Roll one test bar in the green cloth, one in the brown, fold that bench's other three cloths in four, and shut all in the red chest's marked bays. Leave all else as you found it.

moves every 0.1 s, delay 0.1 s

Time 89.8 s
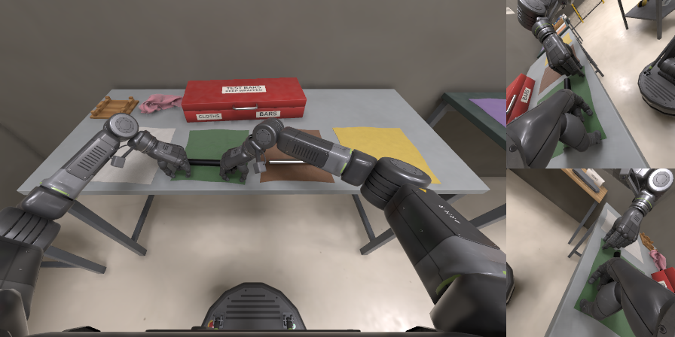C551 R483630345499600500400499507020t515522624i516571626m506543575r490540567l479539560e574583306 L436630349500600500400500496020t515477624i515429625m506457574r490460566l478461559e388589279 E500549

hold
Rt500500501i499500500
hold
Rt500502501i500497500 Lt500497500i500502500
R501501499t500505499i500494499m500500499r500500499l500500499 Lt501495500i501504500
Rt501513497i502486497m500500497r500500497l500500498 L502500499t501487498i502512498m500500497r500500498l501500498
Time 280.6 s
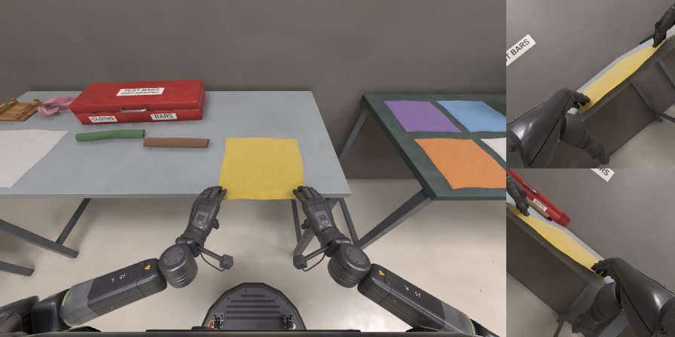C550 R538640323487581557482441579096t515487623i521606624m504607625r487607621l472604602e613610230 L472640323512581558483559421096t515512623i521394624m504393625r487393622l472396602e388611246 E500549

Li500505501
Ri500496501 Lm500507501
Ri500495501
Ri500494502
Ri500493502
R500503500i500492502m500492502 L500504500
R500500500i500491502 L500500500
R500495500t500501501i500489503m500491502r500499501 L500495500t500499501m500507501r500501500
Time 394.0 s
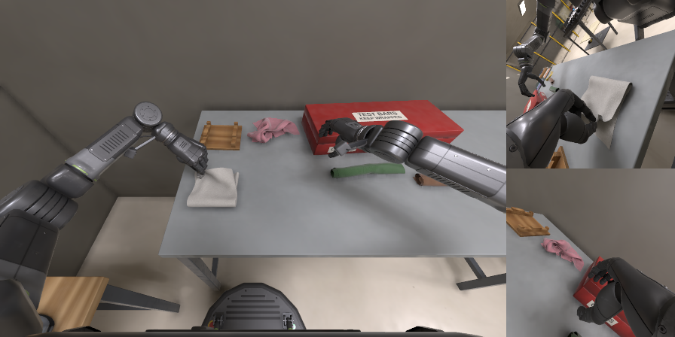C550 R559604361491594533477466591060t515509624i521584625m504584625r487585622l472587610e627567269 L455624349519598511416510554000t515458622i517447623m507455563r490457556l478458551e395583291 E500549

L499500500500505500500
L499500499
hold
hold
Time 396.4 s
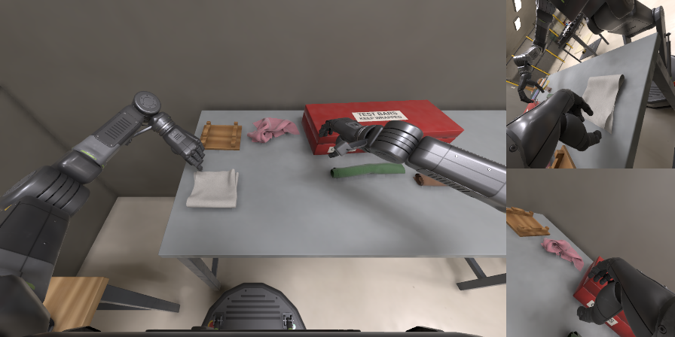C550 R559604361491594533477466591060t515509624i521584625m504584625r487585622l472587610e627567269 L450619354521597508419512557022t515479624i515428626m507457574r490460566l479461559e398579295 E500549

L500487499498491499500t500502500
L500492499499495500500
hold
hold
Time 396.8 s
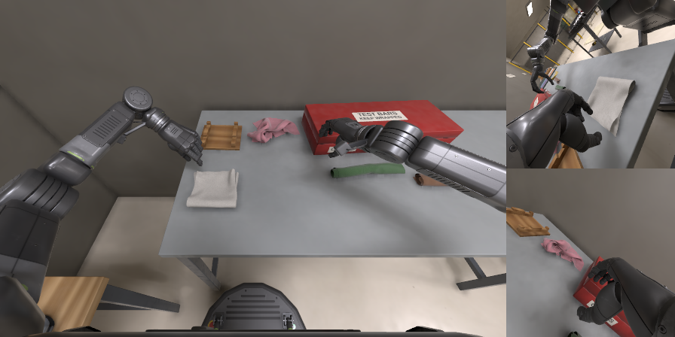C550 R559604361491594533477466591060t515509624i521584625m504584625r487585622l472587610e627567269 L450616354520598508414514550024t515480624i515426626m507457574r490460566l479461559e396579294 E500549

hold
Ri500501500m500499500
Rt500495501i499506501m500489497r500493499l500499500
Rt500487501i496514501m501468479r501473489l503482499
Rt500482499i495518498m502463461r502458465l506460486
Rt500485498i495513497m501476458r502466451l506455462
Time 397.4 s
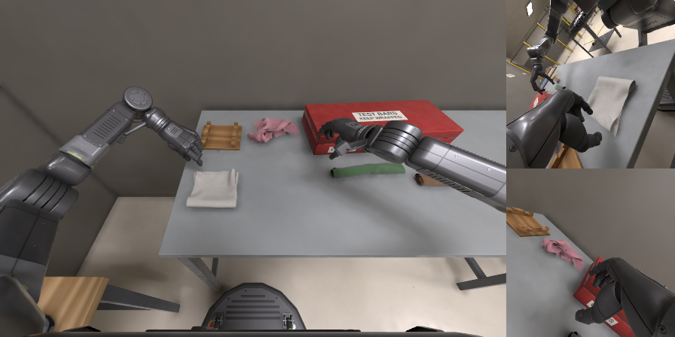C550 R559604361491594533477466591063t515500625i518597627m505559611r488564614l474574610e627567269 L450616354520598508414514550024t515480624i515426626m507457574r490460566l479461559e396579294 E500549

Ri498506498m501491473r502486461l503475454
Rm500499490r501498481
Rm500500496l500501490
Rr500500498l501500498
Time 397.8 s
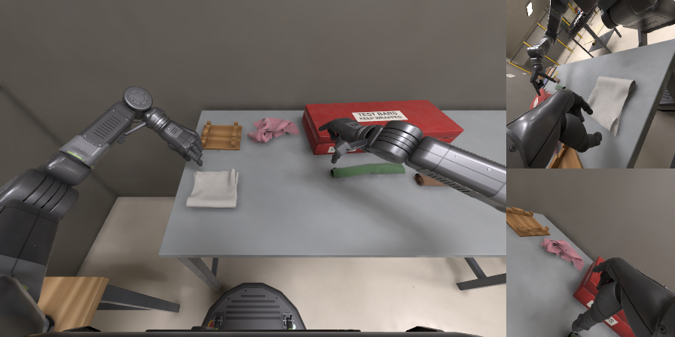C550 R559604361491594533477466591072t515488623i515606624m506544576r490540568l478539562e627567269 L450616354520598508414514550024t515480624i515426626m507457574r490460566l479461559e396579294 E500549

R496499501500501500500t500505501i499496501l500500498
R489499504501503500500l500501497
R479499510502506500500t500508501i500492501
R469500516504510500500t500506502i500493502r500500499
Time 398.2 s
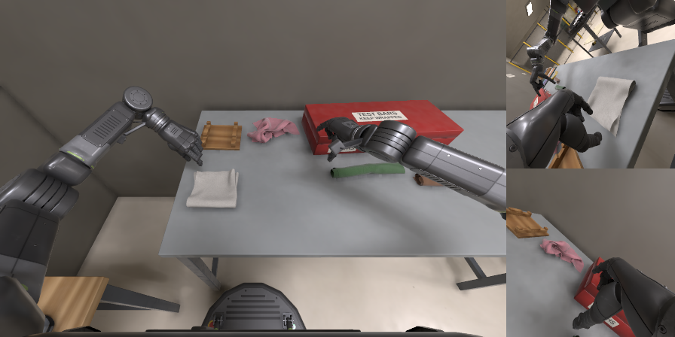C550 R556604363492594534479465592065t515493624i515601625m506544575r490540567l478539560e625568271 L450616354520598508414514550024t515480624i515426626m507457574r490460566l479461559e396579294 E500549

R463501521505513500500t501517502i501483502m500500497r500500497l501500498
R461501524505514500500t500503500i500496500m500499500r500500499l501500500
R466500525505514500500t500505498i500495498m500500501r500500501l500500501e458516537
R474500525504514500500t500503498i500497498
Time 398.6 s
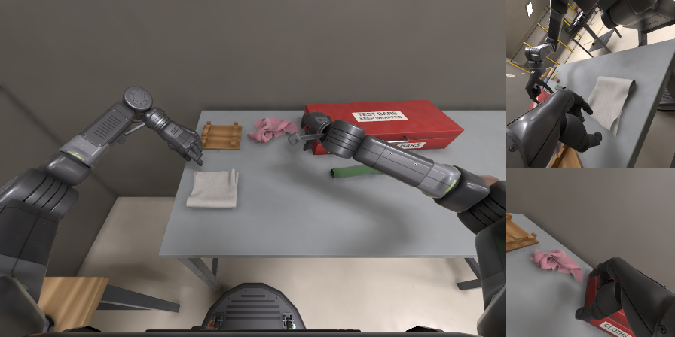C550 R540605373498591540497460591048t515503626i515589626m506543574r490540565l479539559e612577286 L450616354520598508414514550024t515480624i515426626m507457574r490460566l479461559e396579294 E500549

R485503527504513499500t500508499i500492499
R493507529504512498500t500504500i500495500
R499513533503512498500t500505500i500495500
R501518536503512498500t500504500e466505516
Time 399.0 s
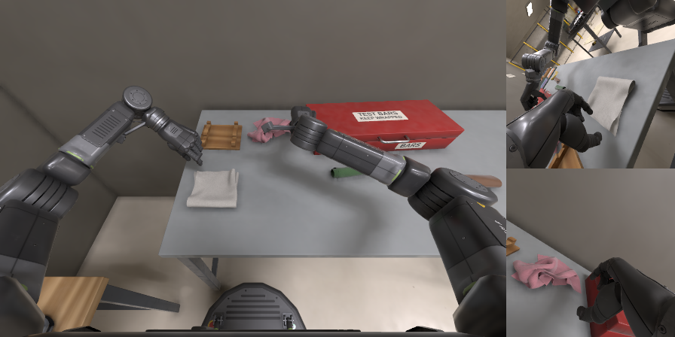C551 R535607386508589545514455588039t515510624i515582625m506544575r490540566l478539560e596582297 L450616353520598508414514550024t515480624i515426626m507457574r490460566l479461559e396579294 E500549

R501522537503511497500t500504500i500495500
R501521535503510497500t500504500
R501519529502509498500t500504500i500495500
R501513520502506498500t500504500
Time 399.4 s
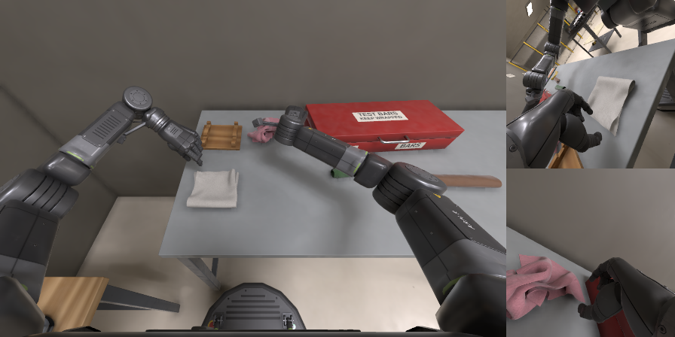C551 R536617402519587545526451583031t515515624i515577625m506544575r490540566l478539560e580584303 L450616353520598508414514550024t515480624i515426626m507457574r490460566l479461559e396579293 E500549

R501507511501503499500t500504500
Rt500509499i500492499m500500498r500500499l500500499
Rt500501500i500499500m500499500r499500500l501500500
Rt500506499i500494499m500500499r500500499l501500499
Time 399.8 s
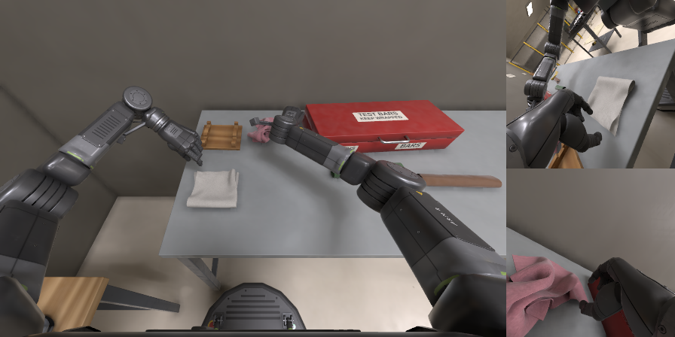C551 R536620406522587545529450582021t515522624i515571625m506544573r490540566l478539559e572585305 L450616353520598508414514550024t515480624i515426626m507457574r490460566l479461559e396579293 E500549

R502499499t500497501i500503501m500500501r500500501l501500500
Rr501500500
Rr500500501
R502499500t500499500
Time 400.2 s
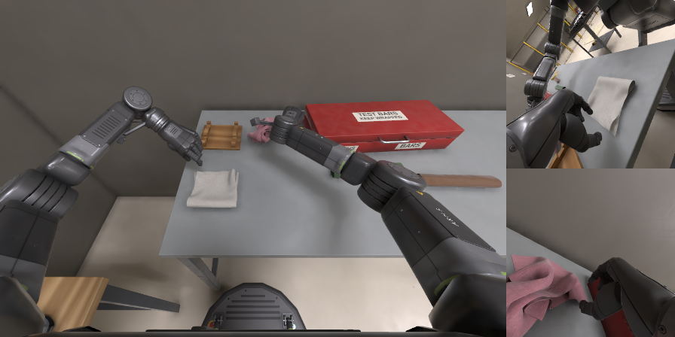C551 R536620406522587545529450582024t515520625i516574626m506543574r490540566l479539559e573585305 L450616353520598508414514550024t515480624i515426626m507457574r490460566l479461559e396579293 E500549

R503499500
hold
Rr500500499
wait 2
R501502499
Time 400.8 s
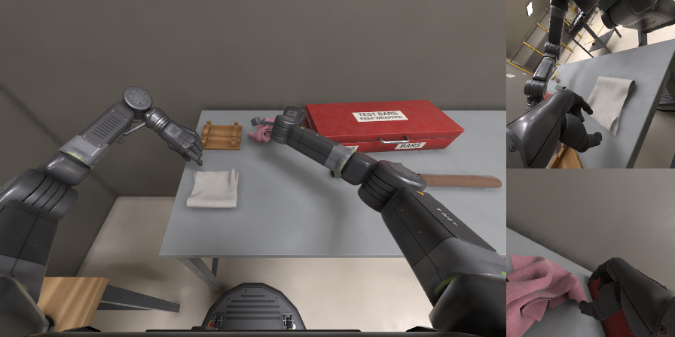C551 R537620406521587545529450582024t515520625i516574626m506543574r490540566l479539559e573585305 L450616353520598508414514550024t515480624i515426626m507457574r490460566l479461559e396579293 E500549

R501506500t500501500i500499500
R501510501
R501513502t500502500
R501514503t500501500
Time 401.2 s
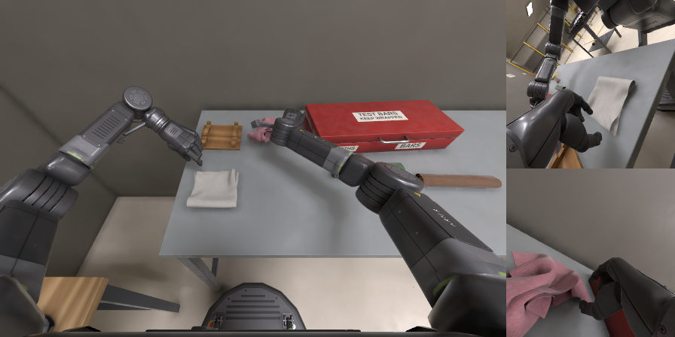C551 R537624407521587545529450582023t515520625i516573626m506543574r490540566l479539559e572586305 L450616353520598508414514550024t515480624i515426626m507457574r490460566l479461559e396579293 E500549

R501512503t500501500i500498500
R502508503t500504499i500496499
R502504503t500501500i500499500
R502502504t500501500i500497500
